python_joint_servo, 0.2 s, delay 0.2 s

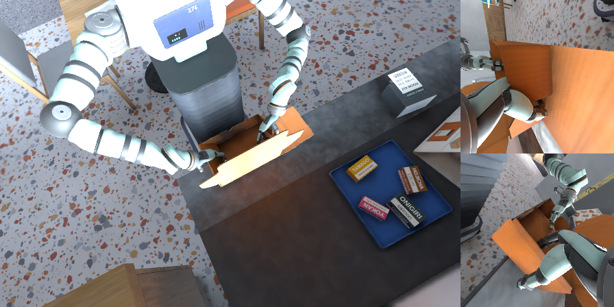R joints 94 60 -110 101 -53 28 102, 469 -136 827, 9 1 -100, -3 100 0, 76, tips 12 -2 104, 18 88 105, 3 86 105. L joints 29 36 -33 110 63 -68 -45, 492 108 796, 64 6 -77, 9 98 15, 19, tips 10 -29 104, 18 -38 96, 5 -83 105. Torso joints 223. Base. Camera 829 -126 1682, -39 7 -92, 45 88 -12
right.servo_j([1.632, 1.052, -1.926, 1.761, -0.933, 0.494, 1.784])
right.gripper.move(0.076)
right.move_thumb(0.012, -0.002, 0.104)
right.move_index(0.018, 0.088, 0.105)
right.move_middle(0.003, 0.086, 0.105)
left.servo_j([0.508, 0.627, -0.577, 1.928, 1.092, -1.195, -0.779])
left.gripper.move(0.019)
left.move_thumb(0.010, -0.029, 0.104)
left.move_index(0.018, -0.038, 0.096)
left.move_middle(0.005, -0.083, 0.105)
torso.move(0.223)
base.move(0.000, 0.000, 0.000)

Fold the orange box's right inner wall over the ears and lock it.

right.servo_j([1.634, 1.050, -1.926, 1.758, -0.933, 0.497, 1.784])
right.move_thumb(0.012, -0.002, 0.105)
right.move_index(0.018, 0.090, 0.105)
right.move_middle(0.003, 0.083, 0.105)
left.servo_j([0.493, 0.627, -0.569, 1.895, 1.118, -1.153, -0.805])
left.gripper.move(0.005)
left.move_thumb(0.014, -0.040, 0.101)
left.move_index(0.017, -0.032, 0.093)
left.move_middle(0.010, -0.085, 0.106)
